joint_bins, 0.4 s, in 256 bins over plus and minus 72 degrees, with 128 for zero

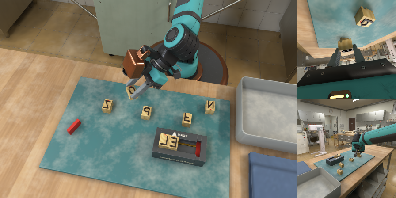R joints -4 -11 118 -48 53 77, 632 -95 97, 46 -56 -69, 77 64 -1, 39. Camera 1080 98 745, -54 -17 -82, -30 95 1

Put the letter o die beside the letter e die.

112 144 108 128 160 150 1
